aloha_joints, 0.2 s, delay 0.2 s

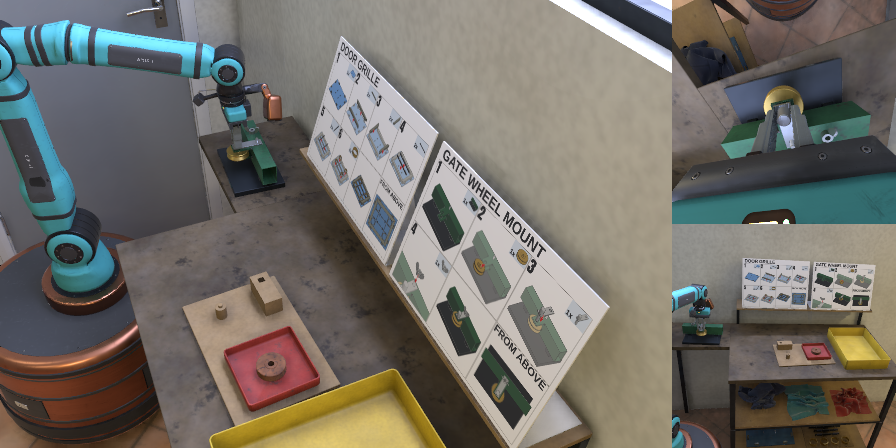R joints 18 -9 111 0 78 -13, 540 -152 102, 0 0 -100, 8 100 0, 20. Base. Camera 176 -1670 1123, 30 70 -65, 92 -39 0
[0.306, -0.154, 1.929, -0.003, 1.362, -0.230, 0.19, 0.000, 0.000, 0.000]

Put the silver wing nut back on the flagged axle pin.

[0.306, -0.155, 1.917, -0.003, 1.375, -0.230, 0.34, 0.000, 0.000, 0.000]
